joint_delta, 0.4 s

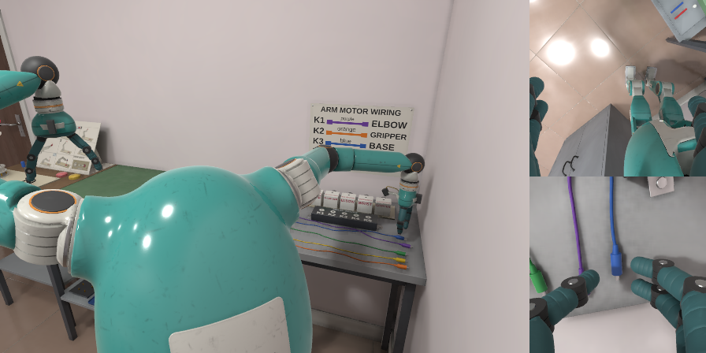R joints 80 58 121 74 -85 -87 -61, 156 -750 871, 0 1 -100, 56 -83 -1, 28, tips 0 -26 146, 12 20 147, -12 20 147. L joints 115 83 -61 112 -58 109 -27, 366 244 1180, 0 0 -100, 0 -100 0, 126, tips 0 75 145, 12 -74 147, -12 -74 147. Torso joints 461. Base. Camera -541 104 1453, 85 -39 -36, -42 -91 -1

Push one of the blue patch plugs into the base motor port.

R498498508500501509500494t500505500i500499500m500499500 L499499499500499500500500 B500500500
